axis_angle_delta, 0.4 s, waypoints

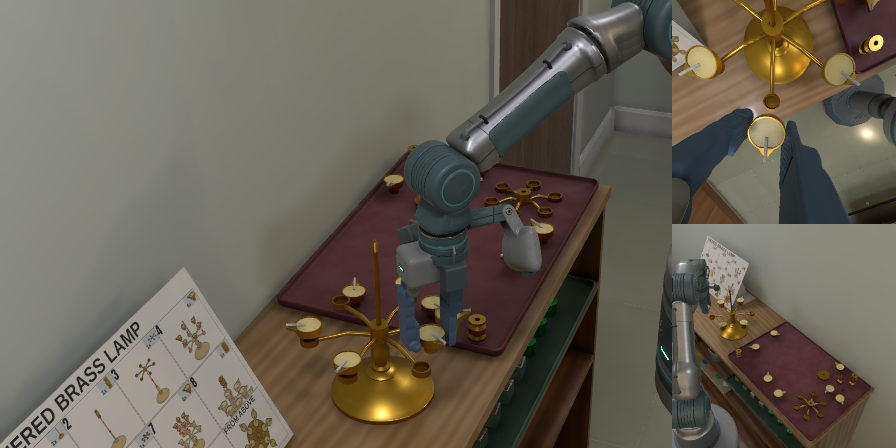R 538 335 1026, 0 0 -100, -91 -42 0, 39. Base. Camera 515 1593 1961, 11 -85 -51, -99 -9 -6

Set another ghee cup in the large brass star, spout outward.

position: 0.3 0.8 -1.7; rotation: 0.06 -0.12 0.99 2.8; gripper: 0.0
base: 0.0 0.1 0.0
